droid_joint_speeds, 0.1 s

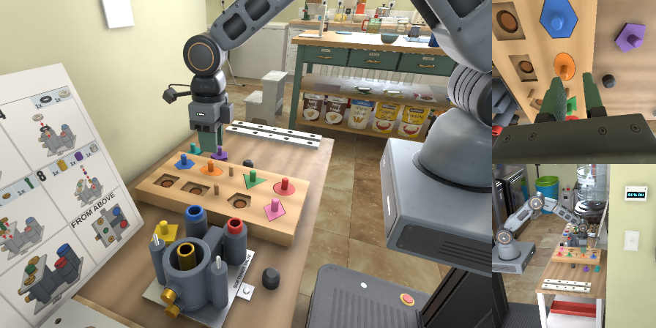R joints -13 40 89 1 51 5, 559 113 100, 0 1 -100, 13 -99 -1, 26. Torso joints 511. Base. Camera 302 573 380, 30 -79 -54, -93 -36 2

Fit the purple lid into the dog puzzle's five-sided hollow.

[0.38, 0.07, -0.10, -0.11, -0.02, -0.35, 0.72, 0.000, 0.000, 0.000, 0.00]
